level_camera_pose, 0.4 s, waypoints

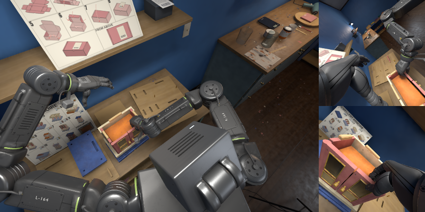R -102 794 352, -9 99 7, -69 -11 72, 6, tips 13 29 104, 19 47 106, 5 46 106, -8 35 48, -17 32 45. L -216 506 354, 6 100 6, -73 9 -68, 81, tips 13 20 98, 17 -99 98, 3 -100 99, -11 -100 96, -24 -97 79. Base. Camera 1069, 3 85 53, 100 -4 0
R474699338491599507431489572006t500500500i500500500m500500500r500500500l500500500 L446627338506600506427509432081t500500500i500500500m500500500r500500500l500500500 B500500500

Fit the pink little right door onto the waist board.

R474700338492599506431490572010t500497500i500503500m500503500 L446627339
